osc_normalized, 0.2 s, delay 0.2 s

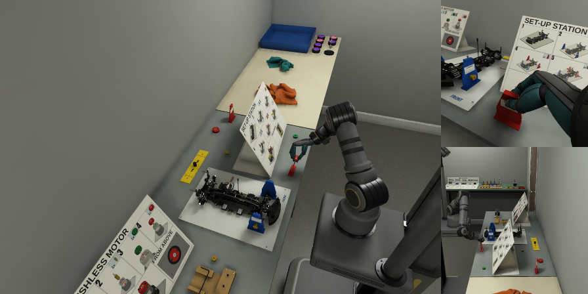R 324 -265 97, 11 58 -81, 99 -2 11, 0, tips 12 31 104, 16 42 105, 3 43 105. Base. Camera 230 706 1066, 32 -66 -68, -92 -38 -6

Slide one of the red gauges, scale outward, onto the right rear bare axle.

[-0.003, -0.001, 0.024, 0.000, 0.000, 0.000, 1.00, 0.000, 0.000, 0.000, 0.000, 0.000, 0.000, 0.000, 0.000, 0.000, 0.000, 0.000, 0.000]
